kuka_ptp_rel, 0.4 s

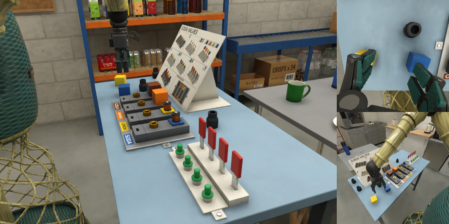R joints 134 3 54 113 -52 -51 95, 544 158 108, 0 -1 -100, -23 -97 1, 74. Torso joints 592. Base. Camera 445 -998 405, 23 88 -42, 96 -27 -4

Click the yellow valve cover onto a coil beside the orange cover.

PTP_REL {A1 -1.12, A2 -7.34, A3 1.63, A4 -3.48, A5 1.12, A6 1.63, A7 7.02}
